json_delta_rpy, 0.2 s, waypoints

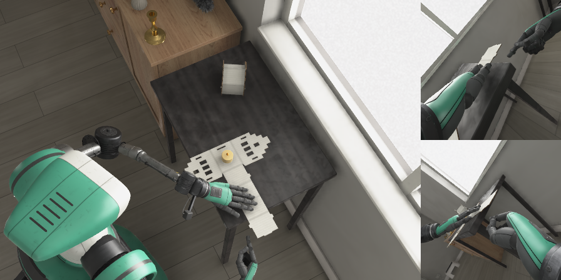R 437 -297 755, 12 99 -4, 99 -12 -2, 0, tips 33 78 94, 29 106 124, 5 40 64, -10 38 59, -22 37 55. L 515 -158 766, 19 -9 -98, -63 75 -19, 32, tips 56 -104 74, 27 -146 93, 4 -157 98, -18 -146 97, -39 -121 88. Base. Camera 116 -503 2450, 28 31 -91, 76 -65 2

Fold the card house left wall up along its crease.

{"right": {"position": {"x": 28.6, "y": -6.6, "z": 1.7}, "rotation": {"roll": 7.0, "pitch": -2.3, "yaw": -4.6}, "thumb": {"thumb_x": 0.0, "thumb_y": -0.1, "thumb_z": 0.0}, "index": {"index_x": 0.0, "index_y": 4.6, "index_z": -2.6}, "middle": {"middle_x": 0.0, "middle_y": 0.0, "middle_z": -0.1}, "ring": {"ring_x": 0.0, "ring_y": 0.1, "ring_z": -0.1}, "little": {"little_x": 0.2, "little_y": -0.3, "little_z": 0.5}}, "left": {"position": {"x": -0.3, "y": 0.8, "z": -3.9}, "rotation": {"roll": 1.1, "pitch": 1.0, "yaw": 0.0}, "grip": 0.18, "thumb": {"thumb_x": -1.5, "thumb_y": -0.2, "thumb_z": 0.1}, "index": {"index_x": 1.0, "index_y": 3.0, "index_z": 4.0}, "middle": {"middle_x": 1.0, "middle_y": 7.0, "middle_z": 8.0}, "ring": {"ring_x": 0.6, "ring_y": 1.0, "ring_z": 1.9}, "little": {"little_x": 0.0, "little_y": -2.5, "little_z": -3.5}}, "base": {"forward": -0.1, "left": 0.0, "turn_left": 0.0}}
